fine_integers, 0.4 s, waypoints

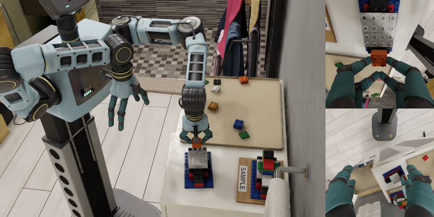R 338 -85 285, 0 0 -100, 0 100 0, 112, tips 19 -66 131, 19 66 131, -19 66 131, -19 -66 131. L 469 80 99, -13 23 -97, -85 -52 -1, 24, tips 19 18 129, 19 -22 130, -19 -6 129, -19 3 128. Base. Camera 984 -759 1062, -47 61 -64, 83 55 -8
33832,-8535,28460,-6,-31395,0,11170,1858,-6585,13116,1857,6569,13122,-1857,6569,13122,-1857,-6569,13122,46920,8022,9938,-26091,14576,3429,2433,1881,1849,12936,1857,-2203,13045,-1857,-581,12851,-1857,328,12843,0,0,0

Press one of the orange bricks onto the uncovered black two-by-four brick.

33837,-8569,28460,-5,-31406,5,11170,1858,-6583,13117,1857,6567,13123,-1857,6567,13123,-1857,-6567,13123,46809,8188,9738,-26147,14567,3442,972,1869,-1095,11331,1857,2391,9849,-1857,3172,9689,-1857,-3295,9574,2,-8,-4
